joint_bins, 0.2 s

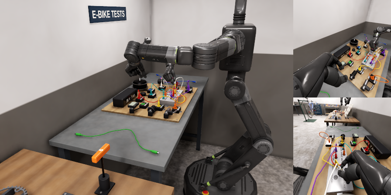R joints 54 41 -68 89 108 -65 -24, 386 -85 935, -50 20 -84, 38 93 -1, 0, tips 14 37 124, 16 58 125, 6 45 62, -11 43 56, -22 42 51. L joints 77 76 -74 77 133 -75 -23, 435 397 1114, -29 -50 -82, -86 51 0, 11, tips 15 -29 125, 15 -66 126, 6 -43 74, -10 -40 66, -22 -39 59. Torso joints 388. Base. Camera -10 1461 1421, 35 -87 -35, -93 -36 -2

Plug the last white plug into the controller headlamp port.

126 126 128 125 127 129 125 1 128 124 130 128 131 130 128 128 128 128 128 128 128 128 128 128 128 128 127 128 128 128 29 128 128 128 128 128 128 128 128 128 128 128 128 128 128 128 128 128 128 128
